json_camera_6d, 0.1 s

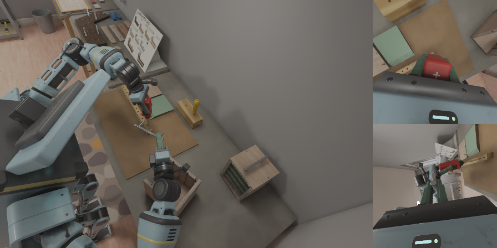R -107 53 744, -21 -78 59, -10 61 78, 11. L -186 -81 934, 24 62 75, -15 78 -60, 42. Base. Camera 944, 11 -60 -79
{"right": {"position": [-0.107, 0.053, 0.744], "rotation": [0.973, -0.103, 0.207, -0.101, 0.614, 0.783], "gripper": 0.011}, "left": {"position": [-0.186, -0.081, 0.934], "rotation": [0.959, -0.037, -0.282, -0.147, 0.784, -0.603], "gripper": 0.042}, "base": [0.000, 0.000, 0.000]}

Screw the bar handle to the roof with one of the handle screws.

{"right": {"position": [-0.102, 0.062, 0.729], "rotation": [0.973, -0.103, 0.206, -0.101, 0.614, 0.783], "gripper": 0.000}, "left": {"position": [-0.187, -0.082, 0.933], "rotation": [0.959, -0.036, -0.282, -0.147, 0.785, -0.602], "gripper": 0.032}, "base": [0.000, 0.000, 0.000]}
